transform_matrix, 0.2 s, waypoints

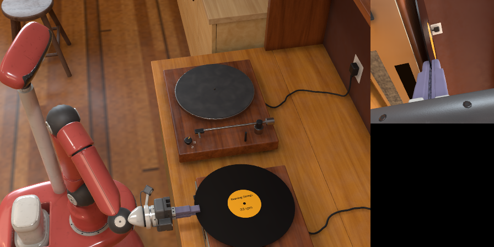R 419 -291 125, 100 0 -1, 1 0 100, 2. Camera 293 -1182 1481, 8 67 -74, 99 -15 -3
matrix: 0.003 0.010 1.000 0.419 1.000 -0.001 -0.003 -0.291 0.001 1.000 -0.010 0.125; gripper: 0.002

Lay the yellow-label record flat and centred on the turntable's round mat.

matrix: 0.004 -0.001 1.000 0.416 1.000 0.000 -0.004 -0.291 0.000 1.000 0.001 0.158; gripper: 0.000
